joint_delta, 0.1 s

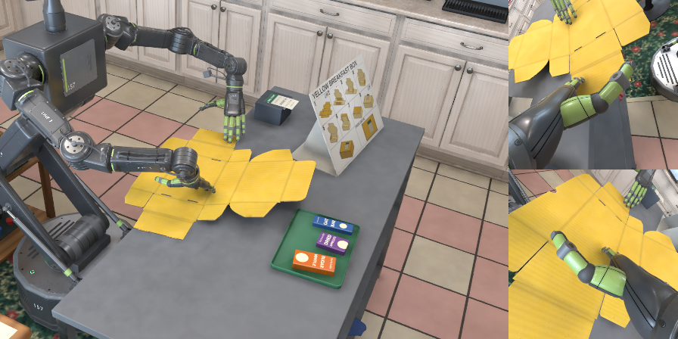R joints 69 17 -55 46 80 -88 -77, 588 -145 830, 4 -20 -98, -14 97 -20, 91, tips 116 43 47, 27 144 97, -4 155 99, -18 149 93, -38 123 85. L joints 51 61 -52 88 89 -74 -44, 472 349 827, -11 19 -98, -46 86 22, 94, tips 116 -43 47, 27 -145 96, 11 -159 94, -18 -146 96, -38 -123 85. Torso joints 374. Base. Camera 1255 -1318 1946, -30 76 -58, 90 42 8

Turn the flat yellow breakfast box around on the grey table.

R502500491506487494515485t500500501i500500501m513488513r500496504l501500500 L511485487485473484519485t500500500i500504503m487512514r509499497 B500500500
